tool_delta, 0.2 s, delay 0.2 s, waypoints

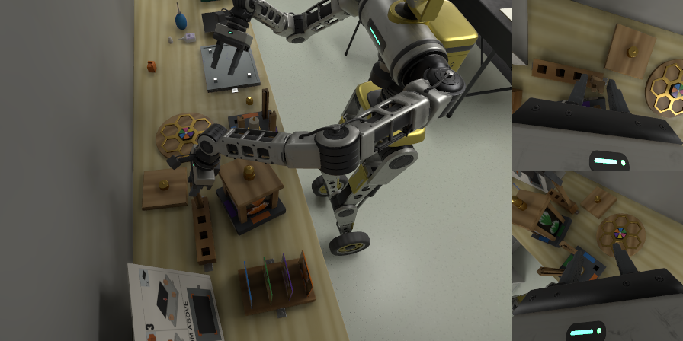R -111 715 848, -36 71 -61, -86 0 51, 54. L -185 813 470, -39 92 -7, -19 0 98, 36. Base. Camera 972, -1 84 54, 100 1 0

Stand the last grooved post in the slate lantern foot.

R500500500501501500500 L489500528500501500500 B500500500
